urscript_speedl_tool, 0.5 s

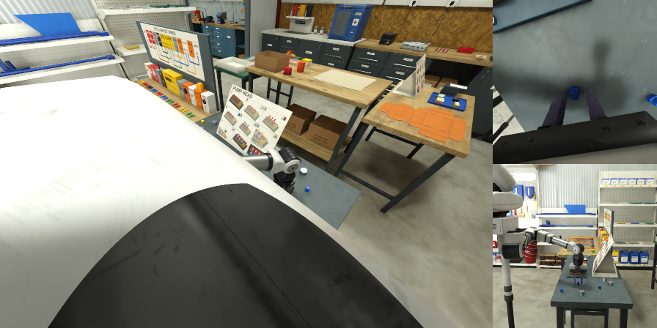R 131 585 371, 0 100 1, 74 -1 67, 34. Base. Head 48 46. Camera 612, 0 72 70, 100 0 0

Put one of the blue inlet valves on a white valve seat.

speedl(in_tool([0.000, 0.000, 0.000, 0.00, 0.00, 0.00]), a=5)
rq_move(232)
set_base([0.000, 0.000, 0.000])
set_head([0.00, 0.00])
